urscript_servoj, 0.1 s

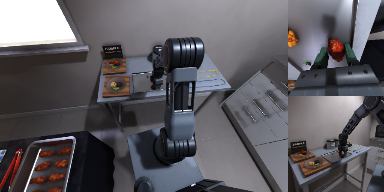R joints 12 30 110 0 40 82, 483 -89 21, 0 0 -100, -100 5 0, 48. Torso joints 479. Base. Camera 8 146 645, 54 -16 -83, -28 -96 0
servoj([0.2062, 0.5320, 1.9173, -0.0061, 0.6911, 1.4242])
rq_move(126)
set_torso([0.479])
set_base([0.000, 0.000, 0.0000])

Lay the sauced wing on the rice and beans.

rq_move(131)
